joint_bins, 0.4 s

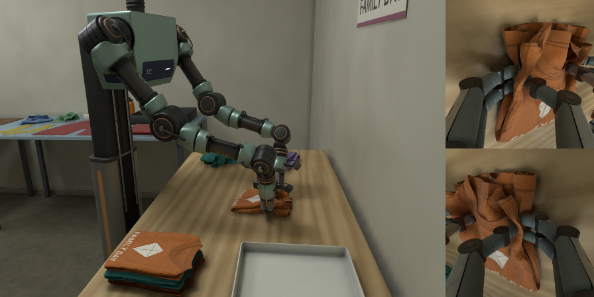R joints 30 -8 46 21 -75 88, 552 -57 27, 0 45 -89, 0 -89 -45, 1, tips 0 -9 143, 12 8 145, -12 9 145. L joints 29 -8 46 21 -75 88, 551 54 25, 0 -45 -89, 0 -89 45, 1, tips 0 9 143, 12 -9 145, -12 -9 145. Torso joints 856. Base. Camera 769 -1148 565, -32 91 -28, 95 32 -3

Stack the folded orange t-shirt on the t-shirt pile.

124 128 143 127 118 131 0 128 128 128 128 128 128 128 128 128 125 128 141 127 119 131 0 128 128 128 128 128 128 128 128 128 128 128 128 128
